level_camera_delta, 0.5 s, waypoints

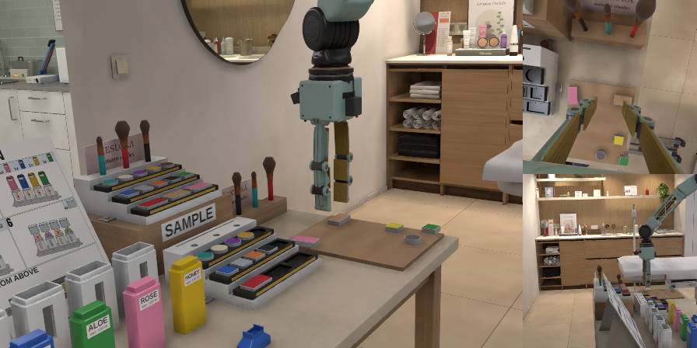R 129 375 1274, -1 100 -2, 59 2 81, 64. Camera 455, -1 25 97, 100 5 0

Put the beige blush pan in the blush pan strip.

R517519531503500499500
